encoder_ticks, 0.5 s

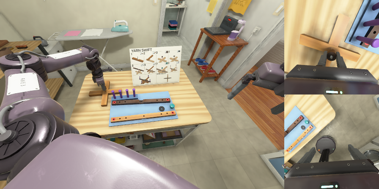R joints -32 146 54 103 -82 45 147, 453 -189 376, 0 0 -100, 0 -100 0, 110. L joints 93 73 -111 71 -73 7 48, 453 553 72, 0 0 -100, -64 -76 0, 29. Torso joints 776. Base. Head 28 51. Camera 122 38 642, 56 30 -78, 47 -88 0
1686,3715,2662,3221,1111,2558,3722,110,3110,2877,785,2850,1215,2126,2598,29,776,0,0,2048,2368,2624

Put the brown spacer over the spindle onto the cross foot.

1686,3714,2662,3221,1111,2558,3722,110,3057,2860,780,2829,1273,2137,2603,0,777,0,0,2048,2368,2624
